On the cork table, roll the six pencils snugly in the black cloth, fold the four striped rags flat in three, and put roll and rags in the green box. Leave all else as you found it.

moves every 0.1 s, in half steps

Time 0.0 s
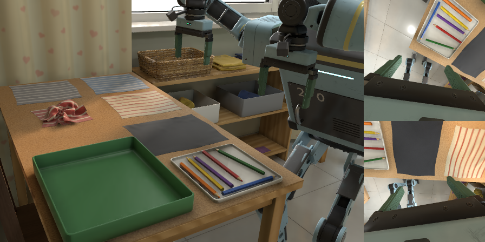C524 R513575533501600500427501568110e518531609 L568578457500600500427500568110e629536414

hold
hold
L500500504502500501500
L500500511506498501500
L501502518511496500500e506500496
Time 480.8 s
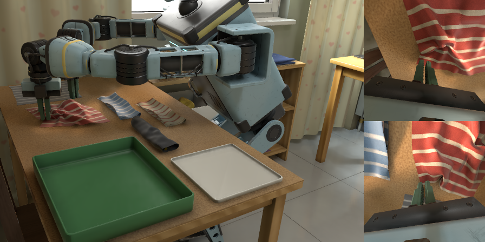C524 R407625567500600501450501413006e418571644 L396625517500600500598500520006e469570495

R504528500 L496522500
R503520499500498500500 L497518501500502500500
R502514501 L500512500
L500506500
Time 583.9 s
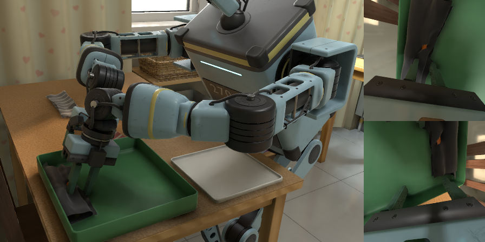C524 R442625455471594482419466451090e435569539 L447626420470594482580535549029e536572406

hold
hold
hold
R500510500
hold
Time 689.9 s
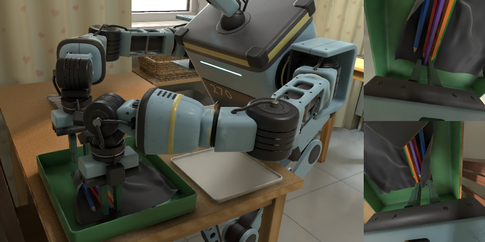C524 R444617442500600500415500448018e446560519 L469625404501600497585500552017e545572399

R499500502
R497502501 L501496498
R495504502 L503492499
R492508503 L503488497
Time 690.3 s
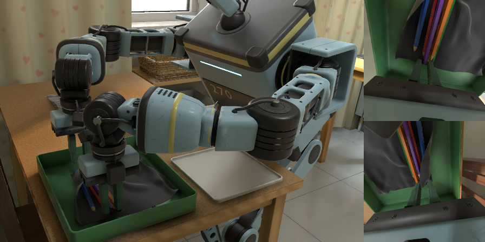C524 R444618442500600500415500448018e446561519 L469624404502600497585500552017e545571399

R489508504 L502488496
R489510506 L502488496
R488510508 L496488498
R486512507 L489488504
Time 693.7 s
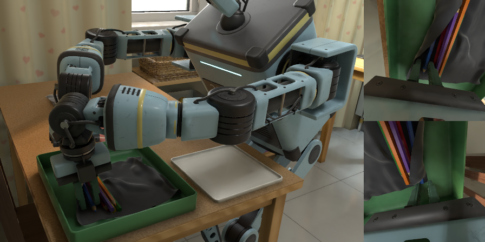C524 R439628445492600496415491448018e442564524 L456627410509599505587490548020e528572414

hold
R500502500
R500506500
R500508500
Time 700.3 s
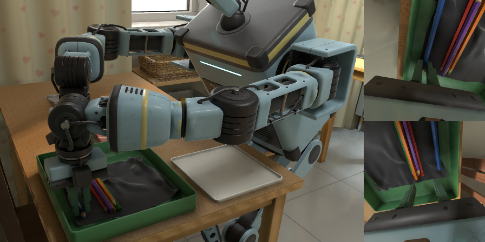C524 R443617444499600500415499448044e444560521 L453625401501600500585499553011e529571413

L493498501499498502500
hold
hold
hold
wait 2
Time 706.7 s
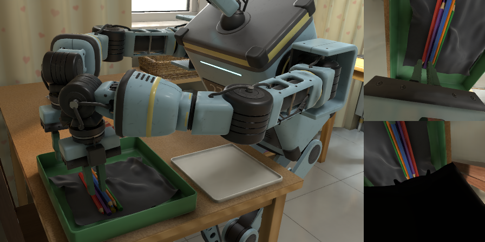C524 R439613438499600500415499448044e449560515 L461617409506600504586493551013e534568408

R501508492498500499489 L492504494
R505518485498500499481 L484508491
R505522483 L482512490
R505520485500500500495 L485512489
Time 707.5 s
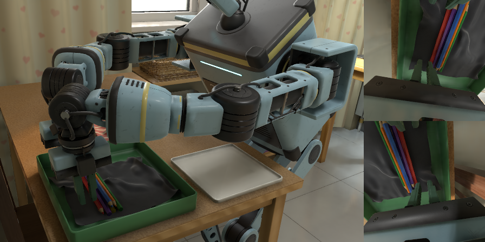C524 R440621433501600500414501448017e454564510 L456621406506600504586493551013e529569412

R502524496502500496500 L498520499
R501524498502500495496 L500520500
R501524498503500493500 L500518500
R501520498504500495500 L498518499
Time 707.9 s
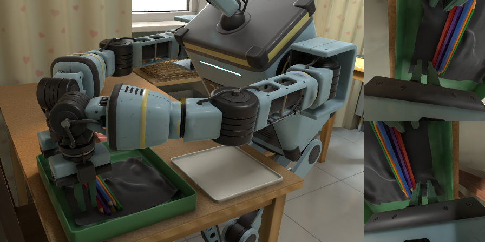C524 R441626433505600502415506448013e457568507 L456626406506600503586493551013e529571413

R501516498503500497500 L498514499
R500510500502500496500 L500510500
hold
hold
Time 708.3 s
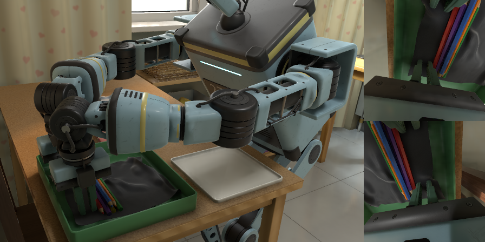C524 R441628433507600503415508448013e459569505 L456627406506600503586493551013e529573413

hold
R500502500 L500500500
R500504500 L500504500
R500506500 L500506500
L500506500
hold
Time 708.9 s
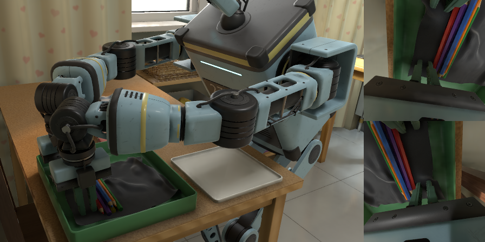C524 R441628433507600503415507448013e459570505 L456628406506600503586493551013e529573413

L500506500500500500500
R499504502 L500504500
hold
hold
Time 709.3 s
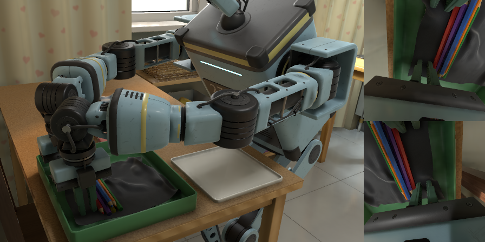C524 R441628433507600503415507448013e459570505 L456628406506600503586494551013e529573413

hold
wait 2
R500504500500500500503 L502504501500500500503
R502504501500500500504 L502504501500500500505
L502504501
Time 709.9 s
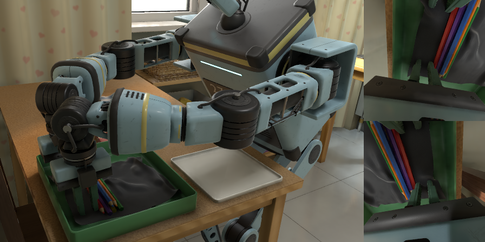C524 R441628433506600503415507448017e458570505 L456628406505600503586494551018e529573412

R502504501500500500503 L504504502500500500503
L504504502499500502500
R503504503499500502503 L504504502499500502503
L504504502
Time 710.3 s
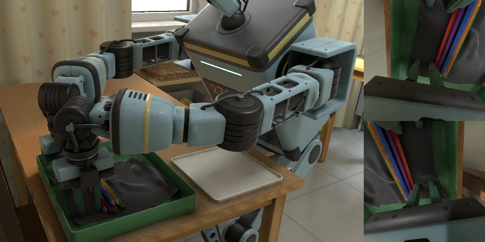C524 R442628433505600502415506448023e457569507 L457628406504600502586495551024e531573411

R503504503500500500503 L504504502500500500504
R504502502 L504504502
R504504502500500500504 L504504502500500500504
R504504502 L505504502
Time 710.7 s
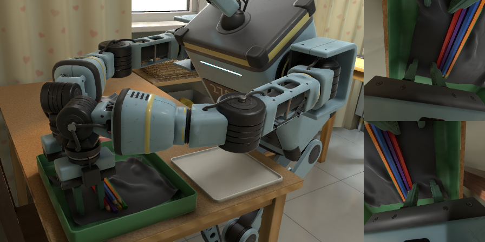C524 R442628434505600502415505448030e456569508 L457628407503600502586496551033e532573410

R504504502500500500504 L505504502500500500504
R505502502
R504502502500500500504 L504504502500500500504
R504502502 L505504502
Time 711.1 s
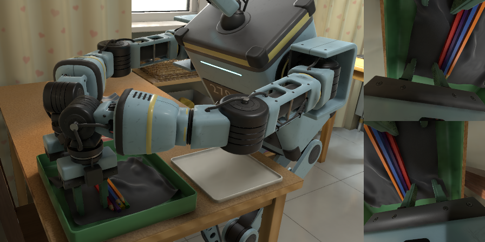C524 R443628434504600502415505448038e455569509 L458628407503600502586497551041e533574409

R504502502500500500503 L505504502500500500504
R505502502 L505504502
R505502502500500500504 L504504502500500500504
L504504502
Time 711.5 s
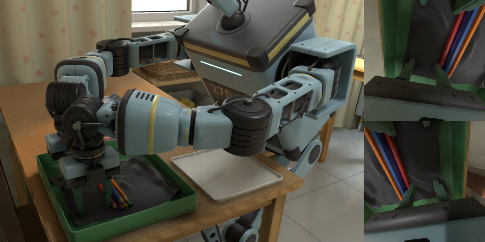C524 R444628434504600502415504448046e454569510 L459628408502600501586497552049e534574407

R503502503500500500504 L505504502500500500503
R505502504 L505504502
R503502503500500500500 L505504502
R502502501
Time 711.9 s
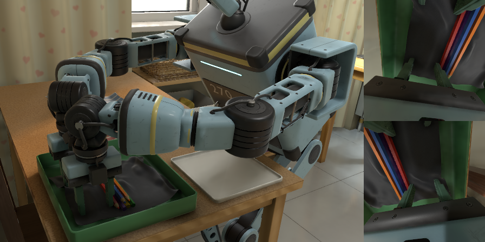C524 R445628435503600502415504448050e453569511 L460628408502600501586498552052e536574407

R502502501
hold
L502504501501500498503
hold
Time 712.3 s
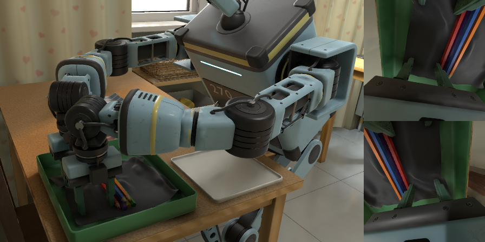C524 R445628435503600502415504448050e453569511 L460628409502600501586498552055e536574406

hold
hold
hold
hold
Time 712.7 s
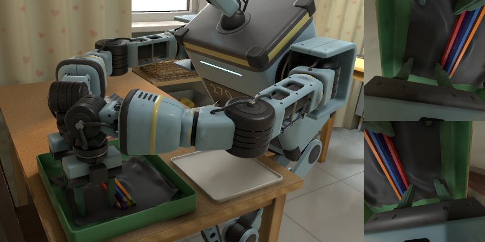C524 R445628435503600502415504448050e453569511 L460628409502600501586498552055e536574406

hold
R500500500 L501500498
R498496499 L499498497
R496494498 L496496498
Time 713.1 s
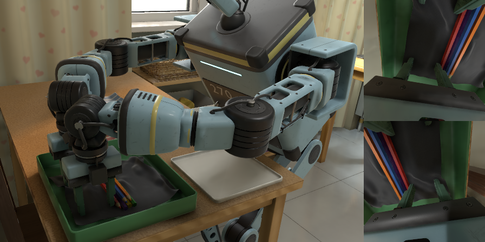C524 R445628435503600502415504448050e453569511 L460627408502600502586497552055e535574407

R495494496 L496496498500500500496
R493498495499500502500 L495496498
R492500494499500502494 L492500494497500501491
R487500494499500502500 L486500492
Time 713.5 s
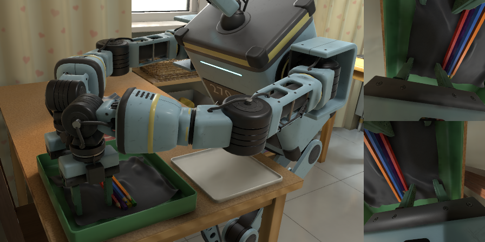C524 R443627434503600501415503448044e454569510 L458627407502600500586498552055e534574408

R486500492499500502495 L484500491499500502485
R484502491497500503500 L482500490498500504500
R484502491 L484502491498500504488
R487502494499500502500 L487502494
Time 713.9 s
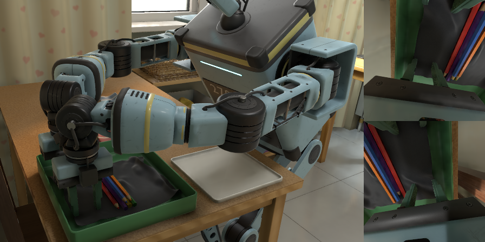C524 R440627432501600500415501448039e455569508 L455627406500600500586500552038e532573410

R493502495499500502500 L492502494499500502500
R497502497499500502497
R499502497 L498502499
R500504500 L500504500
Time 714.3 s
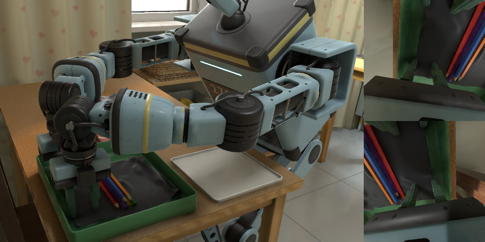C524 R439628432500600500415500448036e456569507 L454627405499600500586501552038e531573411

R500504500 L500504500
hold
hold
hold
R500504500 L500504500
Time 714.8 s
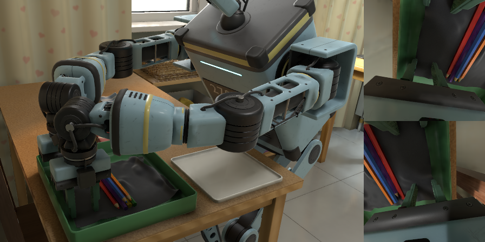C524 R439628432500600500415500448036e456569507 L454628405499600500586501552038e531574411

R500508500 L500508500
R500510500 L500510500
hold
R500508500
hold
L500508500
R500506500
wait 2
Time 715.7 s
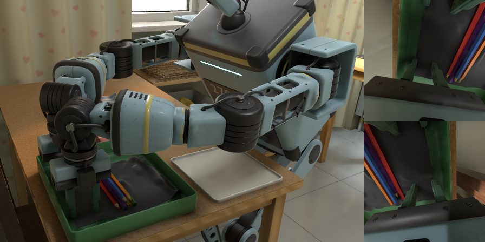C524 R439629432500600499415500448036e456570507 L454628405499600499586501552038e531574411

hold
L500506500
hold
hold
hold
R500508500500500500500 L500508500
hold
R500506500
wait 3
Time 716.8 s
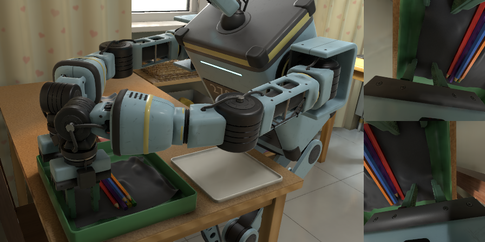C524 R439629432500600499415499448036e456570507 L454628405499600499586501552038e531574411

R500508500
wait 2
R500508500500500500497 L500508500501500498496
hold
R500506500
hold
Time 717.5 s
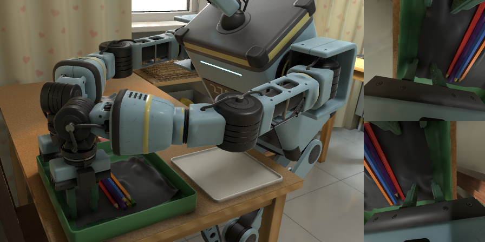C524 R439629432499600499415499448033e456570507 L454628405499600499586501552034e531574411

hold
hold
R498508499
hold
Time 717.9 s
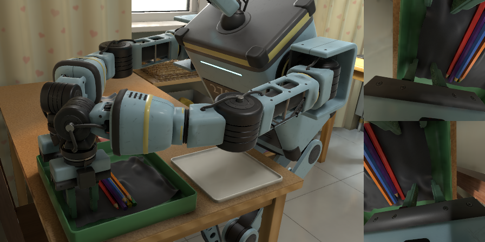C524 R439629432499600499415499448033e456570507 L454628405499600499586501552034e531574411

hold
R500506500
hold
hold
R498508499
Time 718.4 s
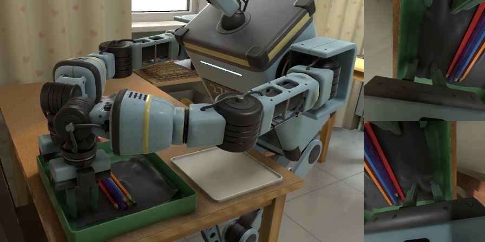C524 R439629432499600499415499448033e456570507 L454628405499600499586501552034e531574411

hold
hold
R500506500
hold
hold
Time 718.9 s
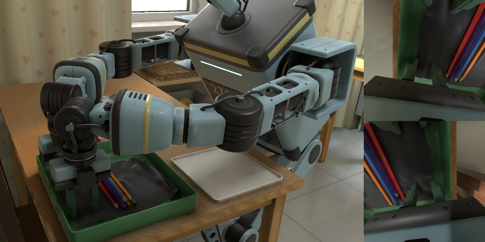C524 R439629432499600499415499448033e456570507 L454628405499600499586501552034e531574411

R500508500
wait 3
R498506499
hold
R500508500
hold
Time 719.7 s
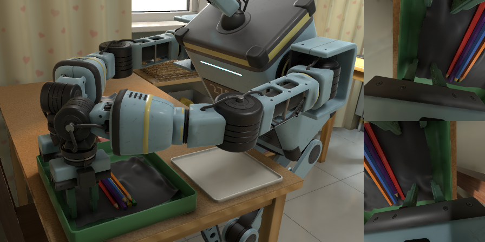C524 R439629432499600499415499448033e456570507 L454628405499600499586501552034e531574411

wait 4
R500506500
hold
R498508499
hold
hold
R500506500
hold
hold
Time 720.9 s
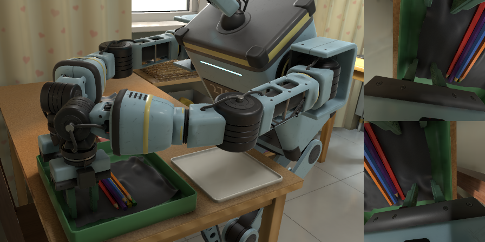C524 R439629432499600499415499448033e456570507 L454628405499600499586501552034e531574411

R498508499
hold
hold
hold
R500506500
hold
hold
R500508500
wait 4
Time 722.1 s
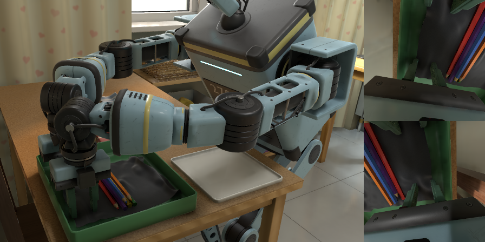C524 R439629432499600499415499448033e456570507 L454628405499600499586501552034e531574411

R500508500500500500496 L502508501500500500496
hold
R498506499
hold
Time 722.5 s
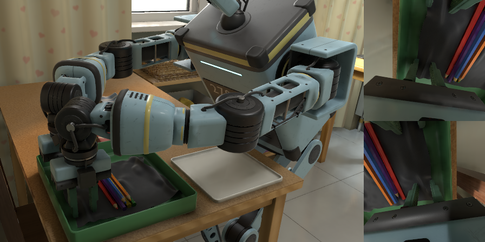C524 R439629432499600499415499448029e456570507 L454628405499600499586501552030e531574411

R498508499
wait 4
R500506500
hold
R498508499
R498508499500502500496 L500508500501500498496
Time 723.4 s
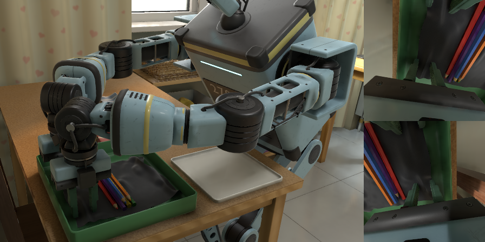C524 R439629432499600499415499448029e456570507 L454628405499600499586501552030e531574411

hold
hold
R500506500
R500506500500500500496 L501508498500500500496
